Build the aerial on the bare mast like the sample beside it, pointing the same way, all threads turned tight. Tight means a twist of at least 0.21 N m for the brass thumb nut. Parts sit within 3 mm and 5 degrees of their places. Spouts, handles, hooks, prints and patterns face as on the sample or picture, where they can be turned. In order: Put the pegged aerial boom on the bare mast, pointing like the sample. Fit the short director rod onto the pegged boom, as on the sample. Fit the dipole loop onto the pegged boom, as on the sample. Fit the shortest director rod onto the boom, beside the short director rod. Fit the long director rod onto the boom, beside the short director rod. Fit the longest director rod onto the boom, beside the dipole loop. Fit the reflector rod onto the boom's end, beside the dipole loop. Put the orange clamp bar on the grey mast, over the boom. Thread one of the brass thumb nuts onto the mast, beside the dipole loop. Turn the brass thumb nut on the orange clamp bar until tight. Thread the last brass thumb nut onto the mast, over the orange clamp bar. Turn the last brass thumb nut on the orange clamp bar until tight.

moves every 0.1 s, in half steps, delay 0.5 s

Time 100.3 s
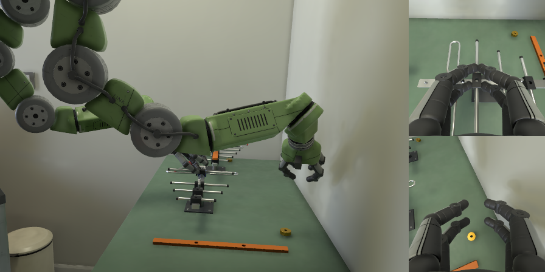C512 R569567465527571565592500461026t518479647i518521647m482521646r482479647e477530408 L500577506573568495493501400000t518508646i518495646m482485646r482516646e384536476

L467502503
hold
L496500499
L498500500
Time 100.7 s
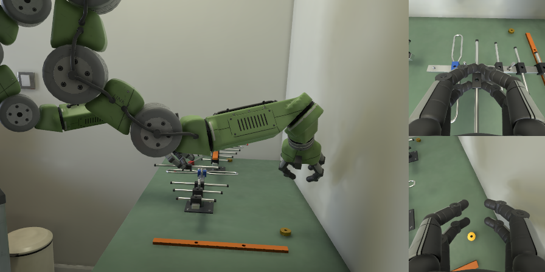C512 R569567465527570565592500461026t518479647i518521647m482521646r482479647e477530408 L485575507575566495493501400000t518508646i518495646m482485646r482516646e373534469

hold
hold
hold
hold
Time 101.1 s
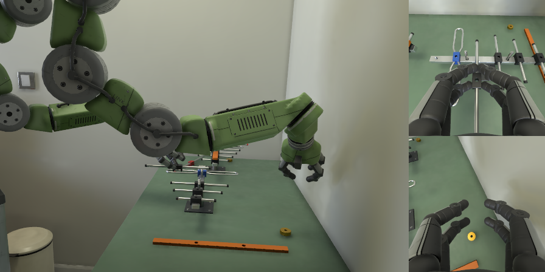C512 R569567465527571565592500461026t518479647i518521647m482521646r482479647e477530408 L481575507575566495493501400000t518508646i518495646m482485646r482516646e370534467

L504500499
L514500498
L529500497
L541498497
L552500495
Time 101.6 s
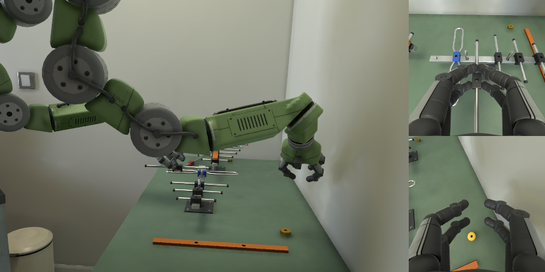C512 R569567465528570565592500461026t518479647i518521647m482521646r482479647e477530408 L481575507575566495493501400000t518508646i518495646m482485646r482516646e370534467

L558504496
L552510495
L541512495
L525514496
